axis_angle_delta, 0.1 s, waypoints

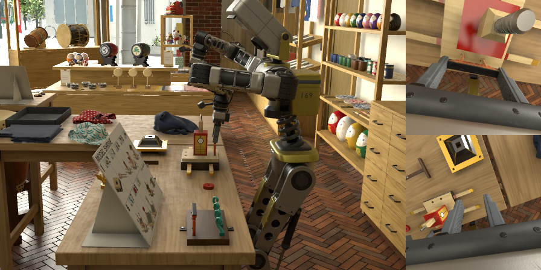R 380 -280 329, 26 -5 -97, -17 -98 0, 36. L 275 -70 125, 14 0 -99, -3 -100 0, 85. Base. Camera 401 1934 640, -4 -97 -24, -100 3 2

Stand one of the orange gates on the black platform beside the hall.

right position: 0.1 0.0 0.0; rotation: 0.93 0.24 -0.29 0.4
left position: 0.0 0.0 0.1; rotation: 0.06 0.06 1.00 0.5; gripper: 9.8
base: 0.1 0.0 0.0
